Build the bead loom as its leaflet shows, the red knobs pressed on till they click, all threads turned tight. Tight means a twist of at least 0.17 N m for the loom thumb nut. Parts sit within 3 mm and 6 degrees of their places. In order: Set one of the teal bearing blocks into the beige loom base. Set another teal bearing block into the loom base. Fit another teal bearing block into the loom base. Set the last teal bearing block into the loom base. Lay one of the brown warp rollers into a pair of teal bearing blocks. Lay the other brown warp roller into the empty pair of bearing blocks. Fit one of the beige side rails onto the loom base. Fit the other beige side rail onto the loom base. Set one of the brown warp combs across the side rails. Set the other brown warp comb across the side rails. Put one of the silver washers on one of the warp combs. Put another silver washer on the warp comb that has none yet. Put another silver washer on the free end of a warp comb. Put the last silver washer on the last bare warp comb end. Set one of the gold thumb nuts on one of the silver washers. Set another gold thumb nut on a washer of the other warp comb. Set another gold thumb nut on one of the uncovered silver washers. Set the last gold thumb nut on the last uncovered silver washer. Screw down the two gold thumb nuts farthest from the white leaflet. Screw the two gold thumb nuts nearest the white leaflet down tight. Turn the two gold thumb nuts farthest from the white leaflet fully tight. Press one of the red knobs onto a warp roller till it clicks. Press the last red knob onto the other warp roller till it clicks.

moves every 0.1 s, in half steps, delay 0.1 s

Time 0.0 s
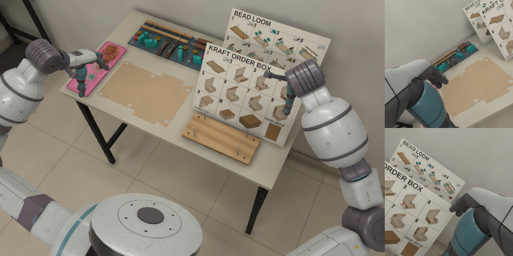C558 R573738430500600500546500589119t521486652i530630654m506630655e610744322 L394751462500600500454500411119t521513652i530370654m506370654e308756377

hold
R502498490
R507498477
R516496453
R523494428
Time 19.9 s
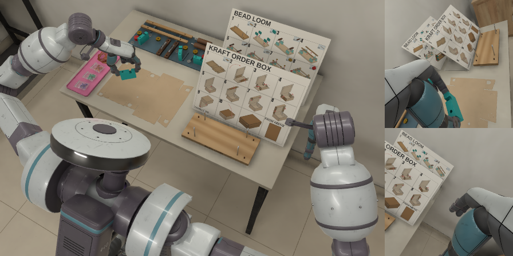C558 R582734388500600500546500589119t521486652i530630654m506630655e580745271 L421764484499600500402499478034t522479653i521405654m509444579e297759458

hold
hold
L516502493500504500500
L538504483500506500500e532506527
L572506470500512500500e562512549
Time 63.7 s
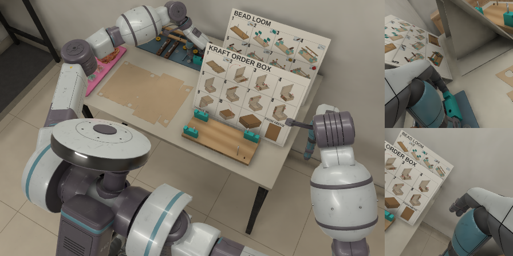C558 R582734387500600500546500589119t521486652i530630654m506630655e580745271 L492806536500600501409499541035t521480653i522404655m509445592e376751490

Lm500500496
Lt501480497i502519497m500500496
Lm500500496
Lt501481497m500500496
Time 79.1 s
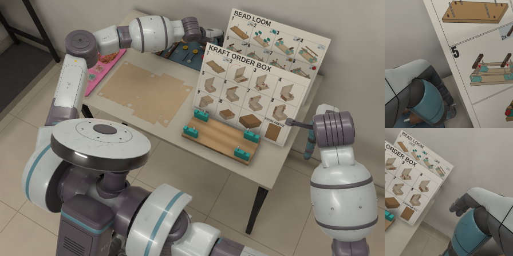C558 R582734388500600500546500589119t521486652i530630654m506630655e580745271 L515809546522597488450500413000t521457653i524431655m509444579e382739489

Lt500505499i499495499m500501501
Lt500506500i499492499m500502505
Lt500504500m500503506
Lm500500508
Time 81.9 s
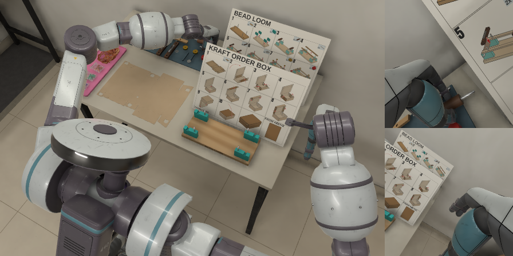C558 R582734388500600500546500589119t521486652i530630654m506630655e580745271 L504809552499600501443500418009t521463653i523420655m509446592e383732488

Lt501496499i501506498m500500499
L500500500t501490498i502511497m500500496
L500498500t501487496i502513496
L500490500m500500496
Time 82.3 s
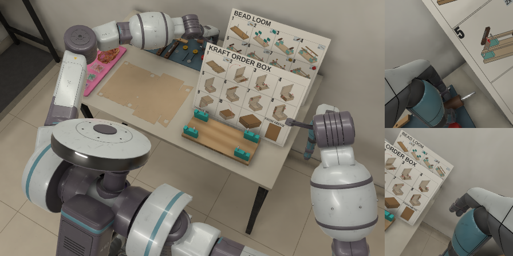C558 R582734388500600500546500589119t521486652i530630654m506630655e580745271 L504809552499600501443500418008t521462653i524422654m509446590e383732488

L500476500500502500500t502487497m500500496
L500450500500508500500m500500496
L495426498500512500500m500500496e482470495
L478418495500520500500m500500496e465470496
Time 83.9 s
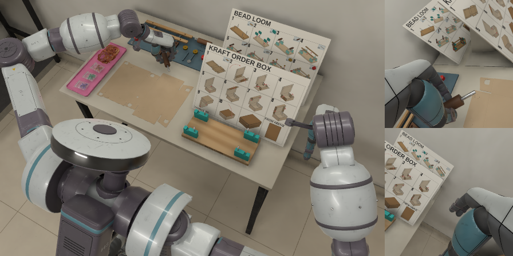C558 R581734388500600500546500589119t521486652i530630654m506630655e580745271 L454789518500600502404500473008t521462653i524423654m509445579e323733475

L507502370496534502500e483506492
L527502370498534501500e505498502
L540504370496534502500
L553502375496536502500
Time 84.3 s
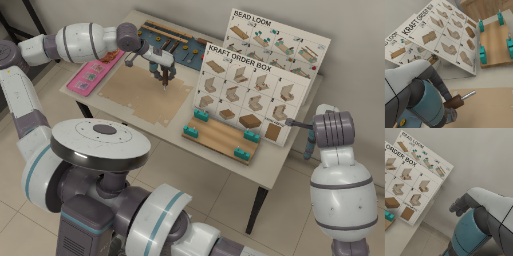C558 R581734387500600500546500589119t521486652i530630654m506630655e580745271 L456789492500600502400500497008t521462653i524423654m509445579e318734472

L562500380498536501500e554492528
L567502382498534501500e571486532
L571502385497534499500e585484532
L572506393497534499500e594490532
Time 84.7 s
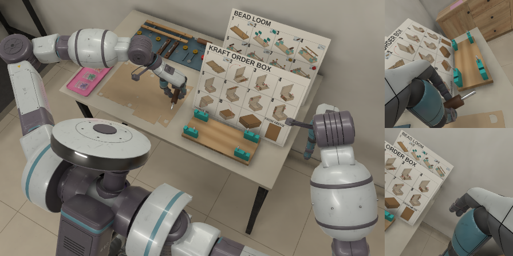C558 R581734388500600500546500589119t521486652i530630654m506630655e580745271 L469789467499600502402499521008t521462653i524423654m509445579e329732478

L571508404497532499500e595494530
L558516424498526501500
L541524444498522501500
L522524470499514498500
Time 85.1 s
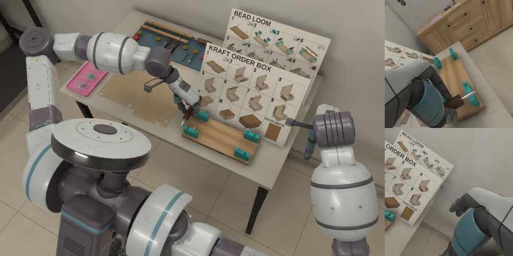C558 R582734388500600500546500589119t521486652i530630654m506630655e580745271 L482792450499600501409499541008t521462653i524423654m509445579e347730484

L509522487499508498500
hold
hold
L500500500
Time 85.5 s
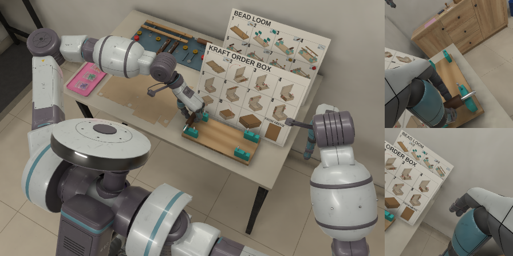C558 R581734388500600500546500589119t521486652i530630654m506630655e580745271 L484795447500600501411499546008t521462653i524423654m509445579e352733485

hold
hold
L503502501499496498500
L504504500499494498500
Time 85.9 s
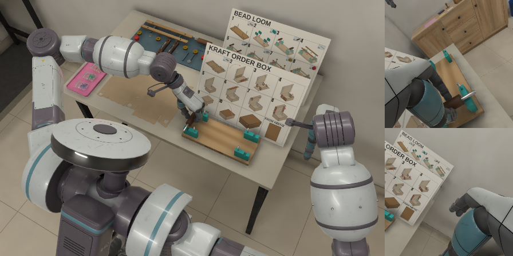C558 R582734388500600500546500589119t521486652i530630654m506630655e580745271 L484795447500600501411499546008t521462653i524423654m509445579e352733485

L502506499
L502506499
L500508500
L500510500
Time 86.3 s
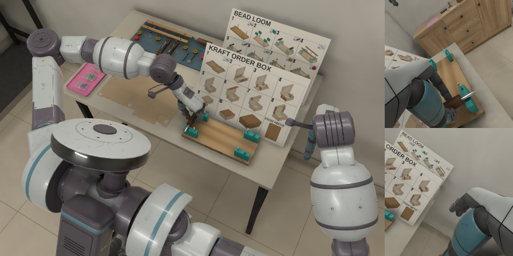C558 R582734388500600500546500589119t521486652i530630654m506630655e580745271 L485796447501600501410500544008t521462653i524423654m509445579e352733485

L499512498
L499512498
L500512500e500498500
L500510500
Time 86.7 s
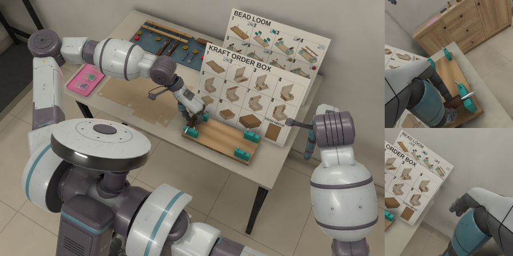C558 R582734388500600500546500589119t521486652i530630654m506630655e580745271 L484799447500600501410500544008t521462653i524423654m509445579e352734486

hold
L500502500
hold
hold
L500502500501498502500t501491498i501507499
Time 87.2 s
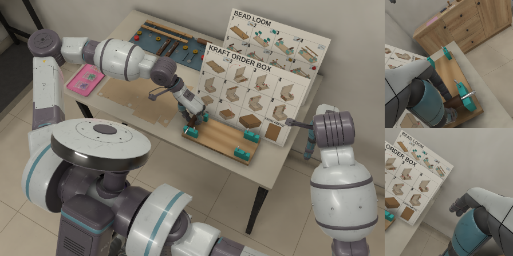C558 R582734388500600500546500589119t521486652i530630654m506630655e580745271 L485800447501600501410500544008t521462653i524423654m509445579e352734486

L501504502t500498500i500502500
L501504502501500502500t500501500i500500499
Li500500499
Lt500501500i500499500
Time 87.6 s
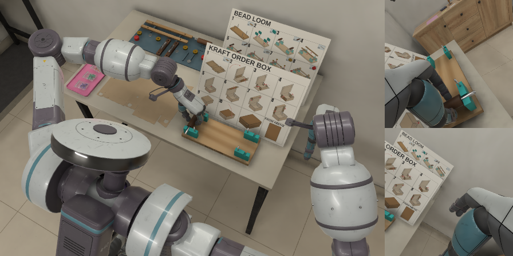C558 R582734387500600500546500589119t521486652i530630654m506630655e580745271 L485800447500600501410499543009t521463653i523421655m509445579e353734486

Lt500501500i500499500
Lt500504500i499497500
Lt500506500i499494500m500501505
Lt500504500m500500507
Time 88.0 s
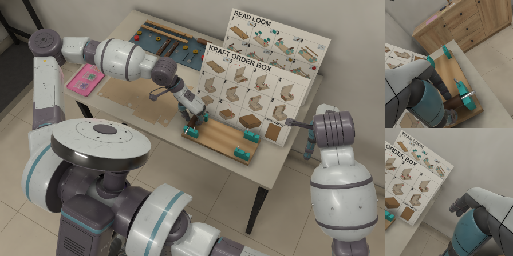C558 R582734388500600500546500589119t521486652i530630654m506630655e580745271 L485801447499600501410499543014t521466653i523418654m509445579e353734486

Li500498500m500500507
Lm499500507
L500494500t500501500i500500501m499500503
L500482500500498500500m500500503
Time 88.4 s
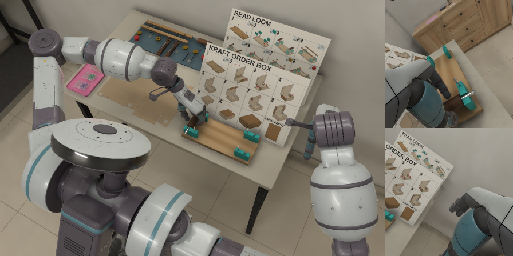C558 R582734388500600500546500589119t521486652i530630654m506630655e580745271 L485801447499600501410499543018t521469653i523415654m509445588e353734486

L497466503500494500500m500500503
L490448511500486500500
L477440526500476500500i500500499m500500502e458466484
L457450550499468498500e432472476
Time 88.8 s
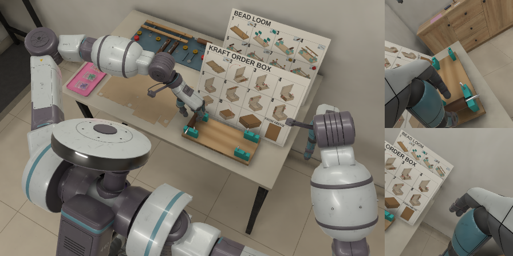C558 R582734388500600500546500589119t521486652i530630654m506630655e580745271 L483793449499600501407499537019t521469653i523414655m508446592e351731485

L444468576499462498500e414482471
L439486598500460500500e413500471
L444498611500460500500e427510474
L459502619500462500500e447510480
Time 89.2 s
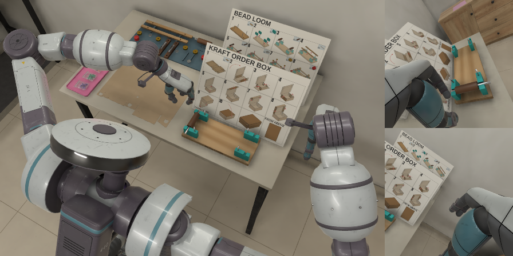C558 R581734387500600500546500589119t521486652i530630654m506630655e580745271 L472787465500600501401500511019t521469653i523414654m509446593e335727479

L473500626500462500500e467502486
L489498628501460502500e494496496
L501500629503460501500e508496503
L514502628503460501500e526492510
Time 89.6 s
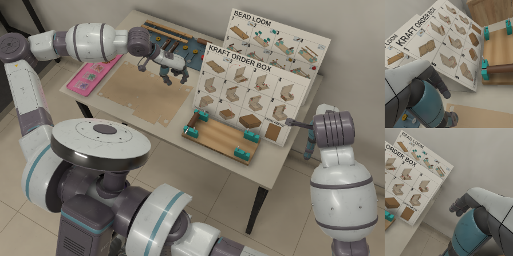C558 R581734387500600500546500589119t521486652i530630654m506630655e580745271 L467787490500600500401500483019t521470653i523414654m509446593e327729476

L523504628503460501500e542492516
L532508624502460499500e553494520
L539514621502460499500e560494521
L547522619503460501500e577494525
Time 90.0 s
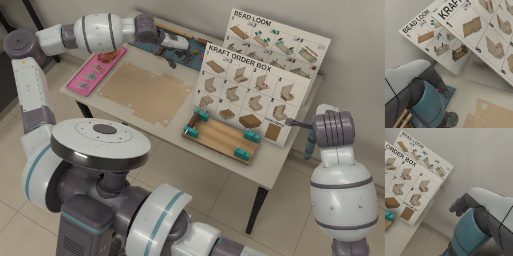C558 R582734388500600500546500589119t521486652i530630654m506630655e580745271 L471788516500600499410500456019t521470653i523414654m509446593e334728479

L553526619503460501500e588498526
L558528614503460501500e594498524
L561528611504460500500e598504522
L564530607504462500500e608508520
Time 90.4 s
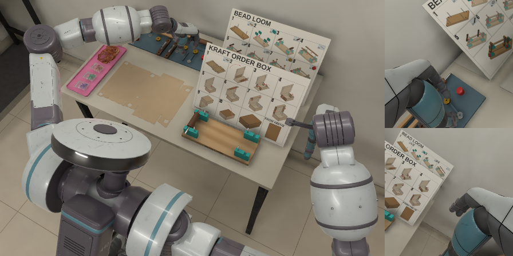C558 R582734388500600500546500589119t521486652i530630654m506630655e580745271 L481793540499600499426498433019t521470653i523414654m509446593e351727484

L565528605504462498500e612512515
L562530595504466498500e610512510
L556522580504470500500
L541516556504478500500
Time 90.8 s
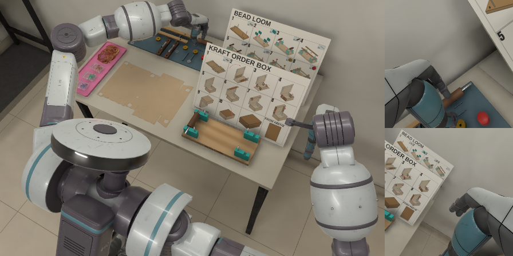C558 R582734388500600500546500589119t521486652i530630654m506630655e580745271 L493799561500600499445499417019t521470653i523414654m509446593e373730488

L526510534504486500500
L514504516
L508502503502498499500
L502502499
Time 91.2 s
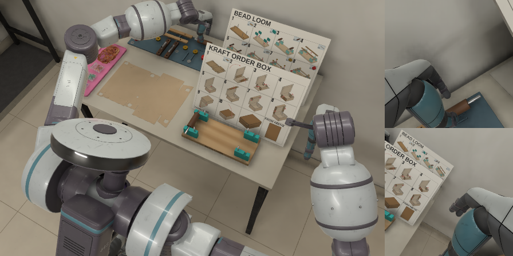C558 R582734388500600500546500589119t521486652i530630654m506630655e580745271 L498800567500600500452500412019t521470653i523414654m509446593e384732488

hold
L500504500
L500514500
L500528500
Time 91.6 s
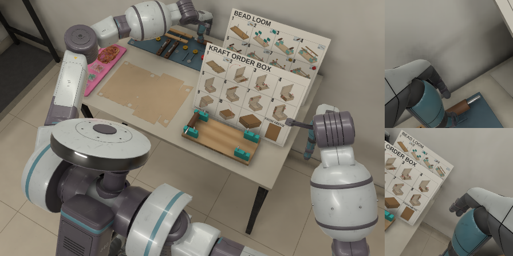C558 R582734388500600500546500589119t521486652i530630654m506630655e580745271 L498800567500600501453500412019t521470653i523414654m509446593e384732488

L500538500
L500540500t501497500i500501500
L500530500t500495500i500503500
L500518500t500495500e504498500
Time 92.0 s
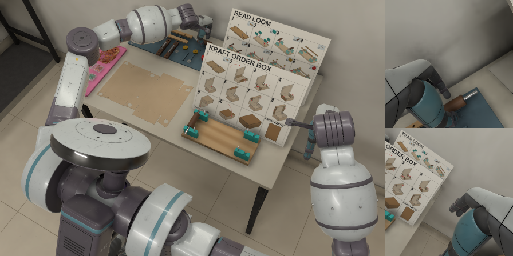C558 R582734388500600500546500589119t521486652i530630654m506630655e580745271 L498808567500600500453500412017t521468653i523415654m509446593e384735488

Lt500496500i500503500e504494500
Lt500501500i500503500
Li500503501
Li500503501
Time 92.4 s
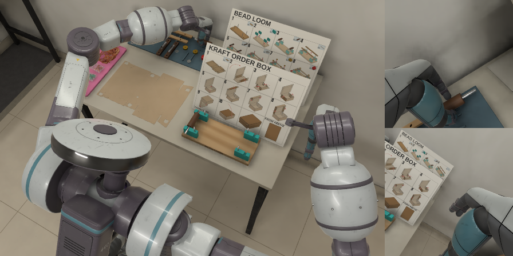C558 R582734387500600500546500589119t521486652i530630654m506630655e580745271 L498809567500600501453501412013t521465653i523418655m509446593e385735488

Li501505500
Li501507500
Li501507500
Lt500496500i500504499
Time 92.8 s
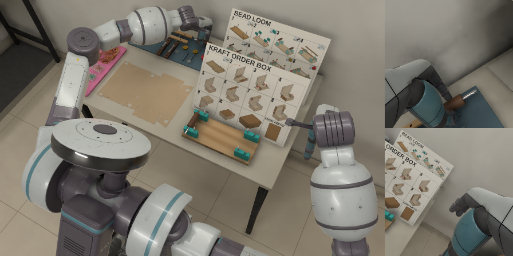C558 R582734388500600500546500589119t521486652i530630654m506630655e580745271 L498809567500600501453501412012t521466653i524423656m509446593e385735488

Lt501491498i501508497m500500497
Lt501486497i502513495m500501496
Lt501486496i502514495m500500496
Lt501485496i502514495m500500496
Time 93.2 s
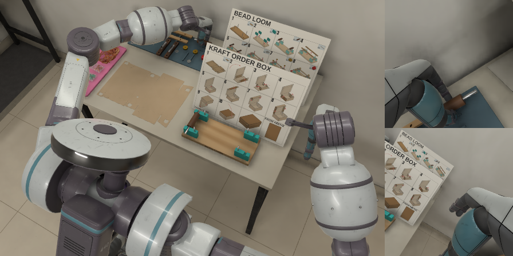C558 R582734388500600500546500589119t521486652i530630654m506630655e580745271 L498809567500600501453501412009t521465653i524425655m509446590e385735488

Li502514496m500500496
Lt501484496m500500496
L499496498m500500496
L496486495501502502500
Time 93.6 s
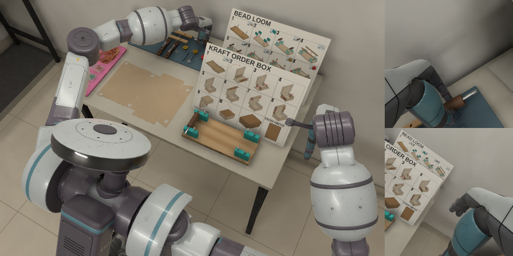C558 R582734388500600500546500589119t521486652i530630654m506630655e580745271 L498809567500600501453501412009t521465653i524425655m509446584e385735488

L492468488501506502500m500500496
L481438473500512500500
Re500498500 L470414459499518498500e438458495
L460404441499524498500m500499498e423452491
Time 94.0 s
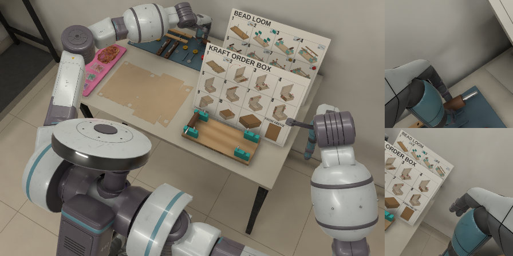C558 R582734388500600500546500589119t521486652i530630654m506630655e580745271 L495801563499600501448501415009t520464653i524425655m509445580e381733488

L454412426498526501500e413456487
L447436412498528501500e404474486
L441462399498530501500e396486483
L438484387498530501500e394492480
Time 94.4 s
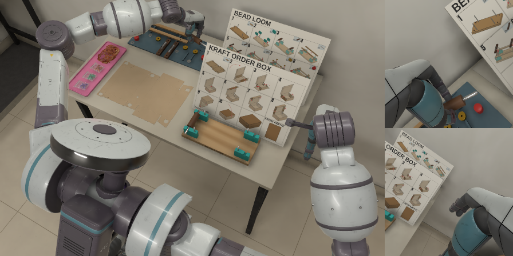C558 R582734387500600500546500589119t521486652i530630654m506630655e580745271 L486785548500600502433501426009t520464653i524425655m509444579e363724486

L439494378496528502500e400498477
L443500374496528502500e409508477
L449502372496530502500e419508477
L457502370496530502500t503485496e426508476
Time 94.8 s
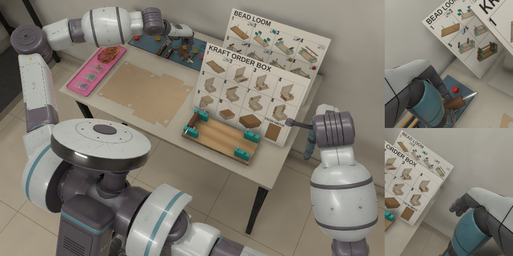C558 R582734387500600500546500589119t521486652i530630654m506630655e580745271 L474784523500600502420501440009t520464653i524425655m509444579e343724481

L466500366496530500500e437506478
L476502364496530502500e455506483
L487500363498530501500e469496485
L500502364498528501500e490494493
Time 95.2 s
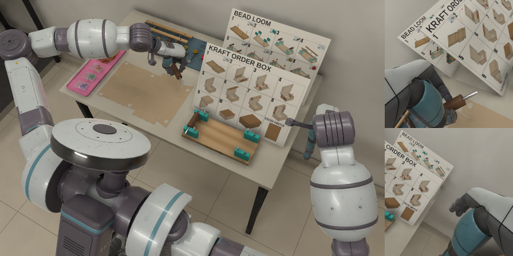C558 R581734388500600500546500589119t521486652i530630654m506630655e580745271 L468784496500600502409500458009t521464653i524425655m509444579e330725477

L515500364496528502500e510490502
L531502365496530502500e534486511
L546502372496530502500e557484518
L561500378498530501500e577482525
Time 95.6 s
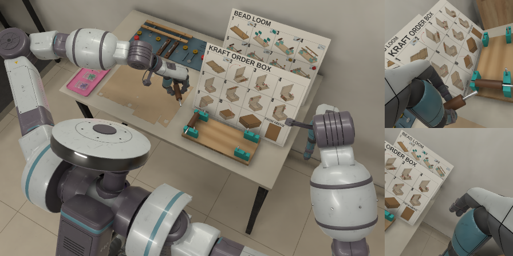C558 R581734388500600500546500589119t521486652i530630654m506630655e580745271 L471784469499600501403500477009t521464653i524425655m509444579e331723476

L573502384497528499500e595478525
L587502391497528499500e613478526
L596500402497528499500e626478522
L606500413498530501500e638486519
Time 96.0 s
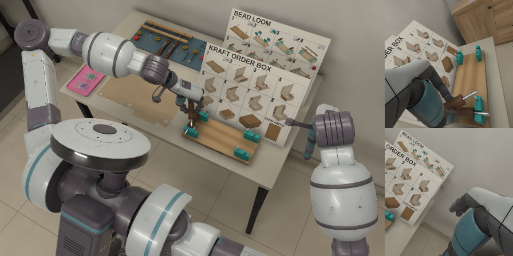C558 R581734388500600500546500589119t521486652i530630654m506630655e580745271 L487784446499600501400499497009t521464653i524425655m509444579e349718481

L612500421498530501500e644492512
L617500428497528499500e641502507
L619500433499528498500e638506499
L622500441499528498500e641514491
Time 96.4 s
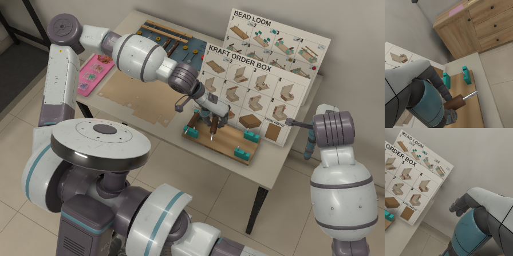C558 R582734388500600500546500589119t521486652i530630654m506630655e580745271 L507784432498600500401498515009t521464653i524425655m509444579e378716484

L623502447499528498500e634518486
L612512456499526498500e620530483
Re500502500 L594524466499524498500e599542486
L563542480499520498500e568548491
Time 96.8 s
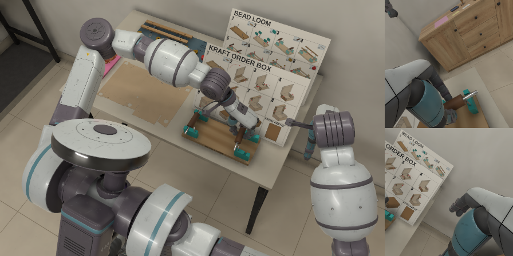C558 R582734387500600500546500589119t521486652i530630654m506630655e580745272 L533786420498600500407498537009t521464653i524425655m509444579e406719482

L537546490498516496500e540544497
L514544496501510497500
L503532501501506497500
hold
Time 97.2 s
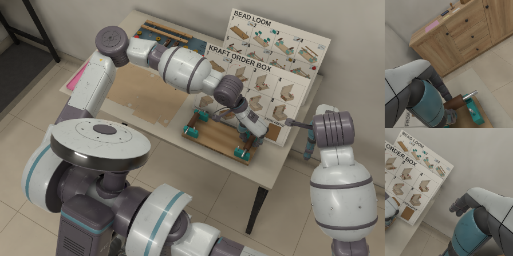C558 R581734388500600500546500589119t521486652i530630654m506630655e580745271 L540795417499600501411499546009t521464653i524425655m509444579e417728480

L498506501
hold
hold
hold
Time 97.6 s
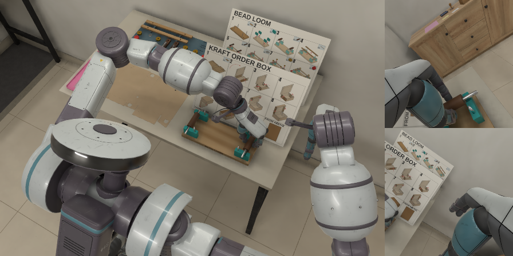C558 R582734388500600500546500589119t521486652i530630654m506630655e580745271 L540796417499600500411499546009t521464653i524425655m509444579e417729481

L503500503498498501500
L503502503496496502500
hold
L501506502
L501508502
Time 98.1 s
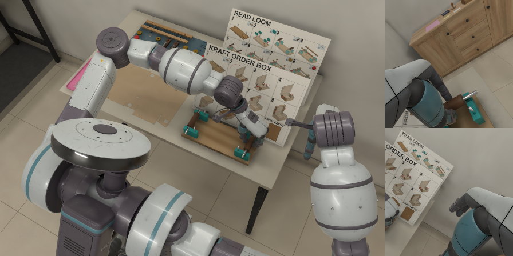C558 R582734388500600500546500589119t521486652i530630654m506630655e580745271 L541796418499600499411499545009t521464653i524425655m509444579e417730481

L500512500
L500512500t504485496i502513496
L500512500
L500512500
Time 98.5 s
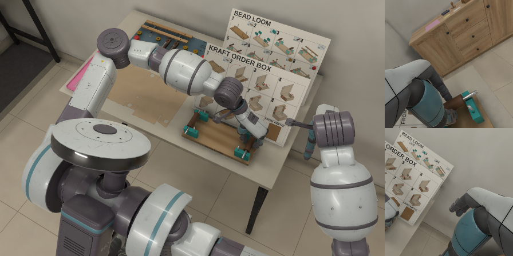C558 R582734388500600500546500589119t521486652i530630654m506630655e580745271 L541798418499600499411499545009t521464653i524425655m509444579e417731481

L500510500
hold
hold
hold
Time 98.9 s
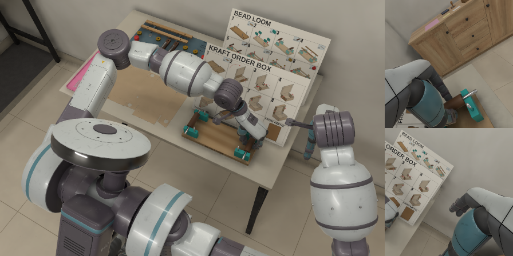C558 R582734388500600500546500589119t521486652i530630654m506630655e580745271 L541800418499600499411499545009t522464653i524425655m509444579e417732481

L500502500500502500500t501492498i501507498
L500504500502506499500t500499500i500501500
Lt500501500i500499500
hold
L500502500t500501500
